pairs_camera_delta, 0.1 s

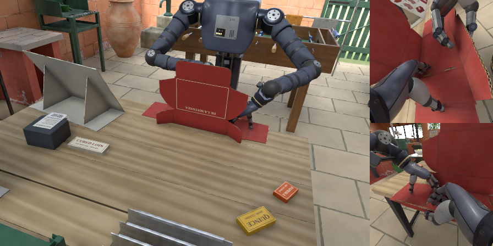R 203 -86 1284, 55 83 12, -29 32 -90, 23, tips 15 27 124, 21 65 125, 4 65 125, -12 66 121, -28 68 109. L 236 14 1205, -7 86 51, 100 6 4, 96, tips 15 12 123, 21 -106 124, 4 -107 125, -12 -107 121, -28 -104 102. Base. Camera 1422, 5 -85 -52

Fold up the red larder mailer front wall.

R: position x=-4 y=-25 z=-4 rotation rx=-1.5 ry=-0.2 rz=+0.2 grip=+21 thumb thumb_x=+0 thumb_y=-12 thumb_z=+0 index index_x=+0 index_y=+10 index_z=+0 middle middle_x=+0 middle_y=+10 middle_z=+0 ring ring_x=+0 ring_y=+10 ring_z=+0 little little_x=+0 little_y=+9 little_z=+0 | L: position x=+2 y=+4 z=+3 rotation rx=+0.4 ry=+0.8 rz=-0.9 thumb thumb_x=+0 thumb_y=+0 thumb_z=+0 index index_x=-1 index_y=+1 index_z=+0 middle middle_x=+0 middle_y=+5 middle_z=+1 ring ring_x=+0 ring_y=+0 ring_z=+0 little little_x=+0 little_y=+0 little_z=+0 | base forward=+0 left=+0 turn_left=+0.0
